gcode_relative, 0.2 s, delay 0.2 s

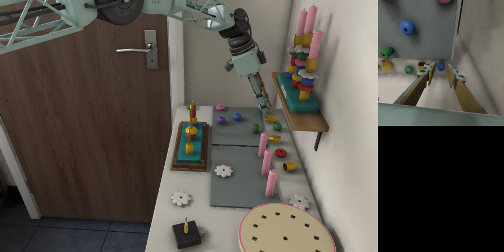R 923 785 32, 44 -6 -90, 13 99 0, 40. Base. Camera 711 -254 599, -7 84 -54, 100 8 -1

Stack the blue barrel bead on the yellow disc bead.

G91 G1 X0.0 Y0.0 Z0.0 A0.0 B0.0 C0.0 S17.9
